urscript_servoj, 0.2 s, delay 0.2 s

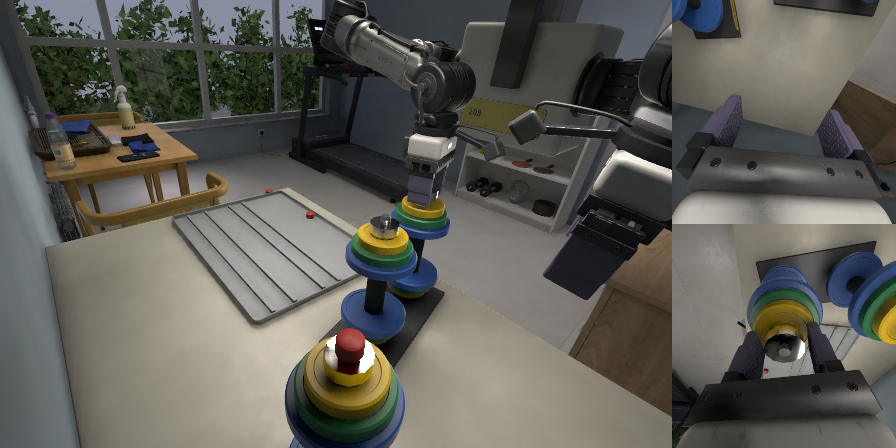R joints 103 4 -106 90 104 -74 155, 482 82 249, -1 3 -100, 96 28 0, 54. L joints 101 50 -98 78 105 -86 -54, 607 348 308, 2 -17 -99, -99 -14 0, 94. Torso joints 381. Base. Camera 977 397 479, -59 -65 -48, -76 65 6
servoj([1.7953, 0.0756, -1.8436, 1.5622, 1.8203, -1.2971, 2.7118]) # right
rq_move(108) # right
servoj([1.7653, 0.8716, -1.7176, 1.3618, 1.8352, -1.5015, -0.9473]) # left
rq_move(0) # left
set_torso([0.381])
set_base([0.000, 0.000, 0.0000])

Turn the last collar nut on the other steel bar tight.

servoj([1.7464, 0.0789, -1.7861, 1.5471, 1.7818, -1.3651, 1.8678]) # right
set_base([0.000, 0.000, -0.0001])
